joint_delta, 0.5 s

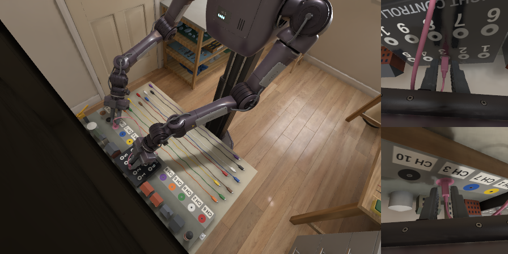R joints 11 25 -11 67 -39 -22 16, 581 -245 871, 54 34 -77, -53 85 0, 19. L joints 24 -5 -26 54 1 -39 11, 654 13 895, 60 -17 -78, 28 96 0, 19. Torso joints 924. Base. Camera 738 342 1661, -45 -32 -84, -70 71 10

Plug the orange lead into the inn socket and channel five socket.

R418572512713499399526500 L455584393699612337453500 B500500500
